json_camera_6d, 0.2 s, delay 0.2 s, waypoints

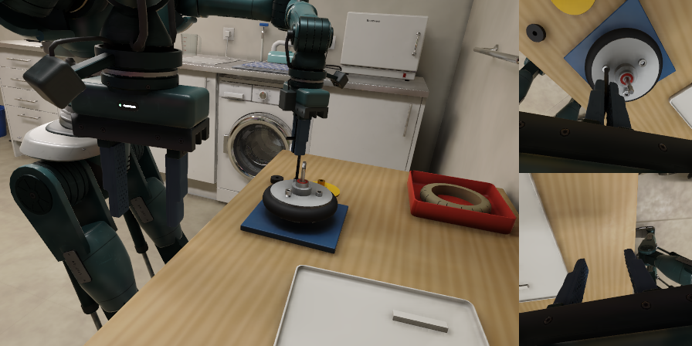R -112 34 363, -8 92 38, -98 -15 15, 49. L 77 -50 723, -7 92 38, 31 38 -87, 5. Base. Camera 371, 6 -92 -38
{"right": {"position": [-0.112, 0.034, 0.363], "rotation": [-0.194, 0.361, -0.912, -0.978, -0.146, 0.150], "gripper": 0.049}, "left": {"position": [0.077, -0.050, 0.723], "rotation": [0.947, -0.056, 0.317, 0.314, 0.379, -0.870], "gripper": 0.005}, "base": [0.000, 0.000, 0.000]}

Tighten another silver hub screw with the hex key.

{"right": {"position": [-0.112, 0.034, 0.364], "rotation": [-0.192, 0.360, -0.913, -0.979, -0.142, 0.149], "gripper": 0.049}, "left": {"position": [0.078, -0.051, 0.725], "rotation": [0.985, 0.128, -0.119, -0.159, 0.366, -0.917], "gripper": 0.000}, "base": [0.000, 0.000, 0.000]}
